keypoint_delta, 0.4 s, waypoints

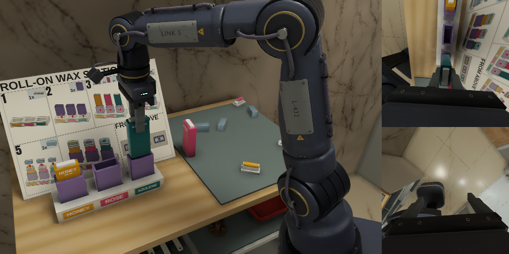R 849 339 691, 0 100 0, 96 0 -29, 110. L -117 403 637, 0 100 0, -48 0 88, 23. Base. Camera 595, 2 54 84, 100 -3 0

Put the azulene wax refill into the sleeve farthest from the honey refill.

R500500500499500500499500500 L500519500511499480489499521 B500500499
